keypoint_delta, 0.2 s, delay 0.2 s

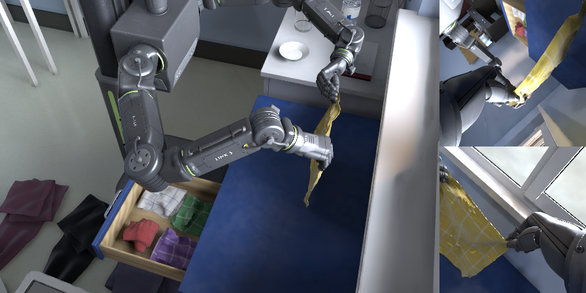R 220 836 654, 26 96 12, 96 -25 -8, 0, tips 10 36 105, 17 41 105, 3 41 106, -11 38 102, -23 40 91. L 291 838 859, 14 15 -98, 98 -18 12, 0, tips 11 -35 106, 17 -43 106, 2 -40 106, -10 -38 102, -23 -40 91. Base. Camera 1217, -2 77 64, 100 3 0

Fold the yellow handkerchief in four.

R511536500501502492501501492t505523490i499487494m501493495r500500500l500500500 L508531495510507503503515503t504474489i500514494m502508496l500500500 B500500500
